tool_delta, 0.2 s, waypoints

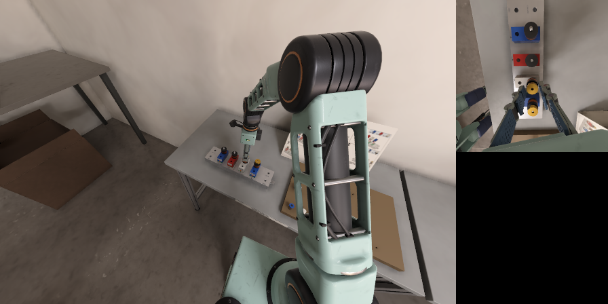R 92 595 481, 0 100 0, 25 0 97, 34. Base. Head 24 50. Camera 694, 0 77 64, 100 0 0

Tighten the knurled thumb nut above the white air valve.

R500500500500500445500 B500500500
